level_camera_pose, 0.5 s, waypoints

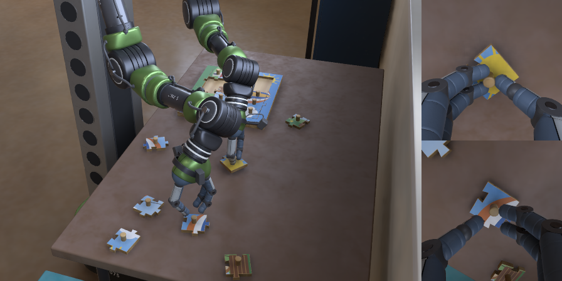R -43 793 855, 0 100 0, 85 0 53, 18, tips 0 -18 146, 12 17 146, -12 17 147. L 62 815 1078, 1 100 0, -23 0 -97, 6, tips 0 12 146, 12 -11 146, -12 -10 147. Base. Camera 852, 0 58 82, 100 0 0
R489698464500600500585500553018t500500500i500500500m500500500 L515704520501600500477500403006t500500500i500500500m500500500 B500500500

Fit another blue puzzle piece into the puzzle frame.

L529694528500600500442500418003t500498499i500501499m500501499
